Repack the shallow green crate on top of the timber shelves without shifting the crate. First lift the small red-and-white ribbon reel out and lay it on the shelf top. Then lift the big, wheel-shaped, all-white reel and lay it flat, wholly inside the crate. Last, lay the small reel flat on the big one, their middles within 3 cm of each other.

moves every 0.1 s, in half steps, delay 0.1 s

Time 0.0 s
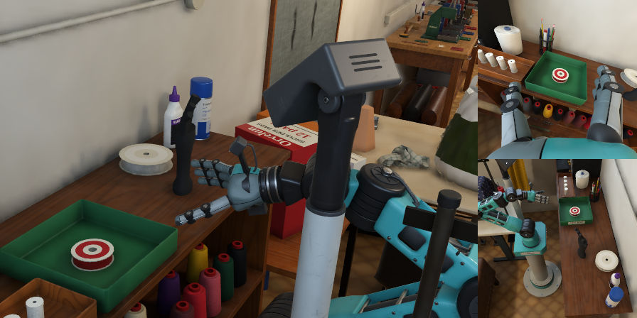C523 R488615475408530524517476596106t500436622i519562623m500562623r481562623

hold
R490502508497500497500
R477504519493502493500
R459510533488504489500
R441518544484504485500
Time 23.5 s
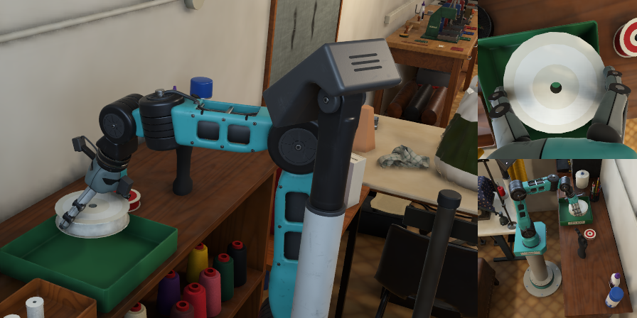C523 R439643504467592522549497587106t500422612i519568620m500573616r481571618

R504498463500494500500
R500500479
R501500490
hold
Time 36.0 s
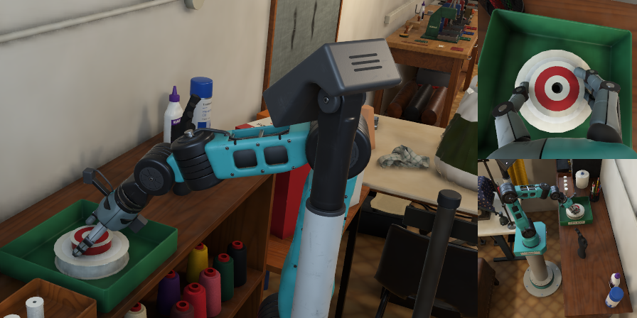C523 R439653498440576524525490596079t500451621i519531622m500546623r481542623

Rt500492500i500520500m500510500r500517499
Ri500517500r500516498
Rt500498500i500511500m500502500
Rr500499500
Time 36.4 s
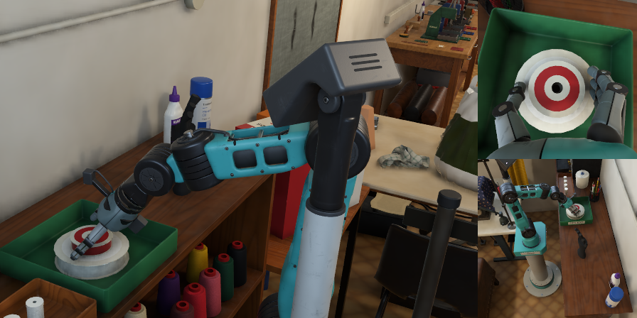C523 R439653498440577523525490596097t500444621i519551623m500556623r481559622

Rm500498500r500494501
Rr500493501
hold
hold
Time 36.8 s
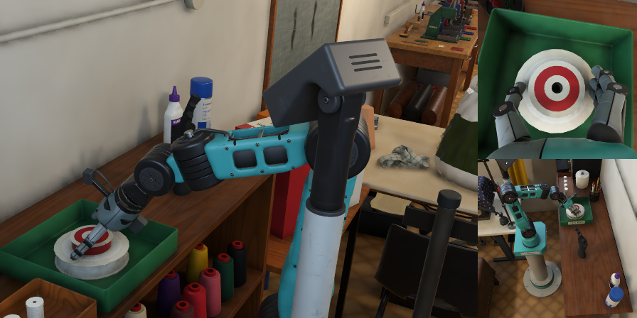C523 R439653498440577523525490596095t500444621i519554623m500554623r481555623

R500488500
R500474500
R504452498
R508432497
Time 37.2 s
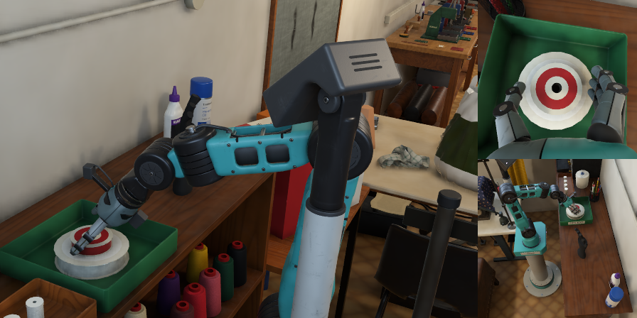C523 R439649498440577523525490596095t500444621i519554623m500554623r481554623

R525422490
R540424485
R546438482
R542454484
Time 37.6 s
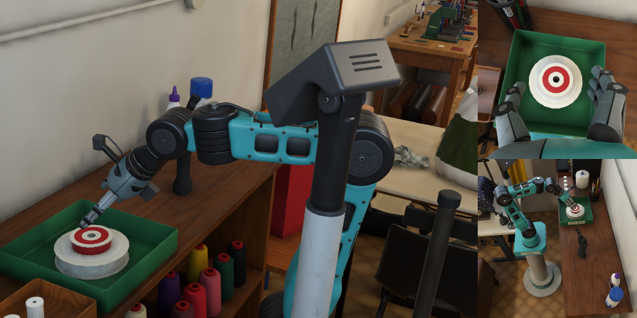C523 R446633495440576523525491596095t500444621i519554623m500554623r481554623

R531468487
R521480492
R511488497
R506494500
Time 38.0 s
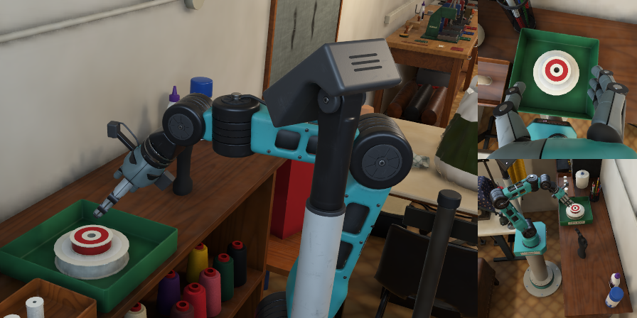C523 R452627493440577523525491596095t500444621i519554623m500554623r481554623

hold
R500500500
hold
hold
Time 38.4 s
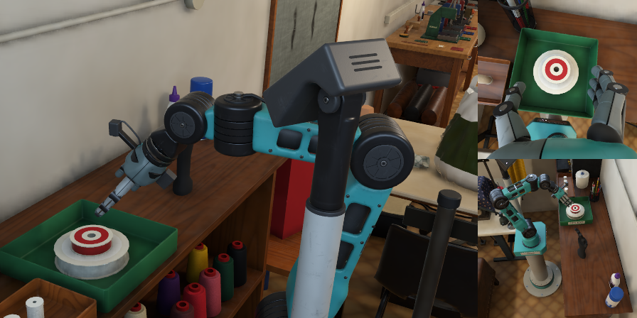C523 R452627493440577523525491596095t500444621i519554623m500554623r481554623

hold
hold
hold
hold
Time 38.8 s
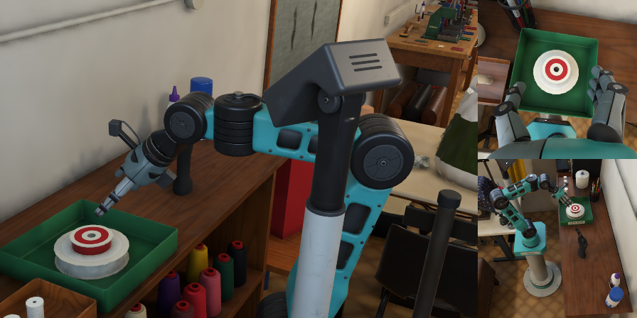C523 R452627493440577523525490596095t500444621i519554623m500554623r481554623

done
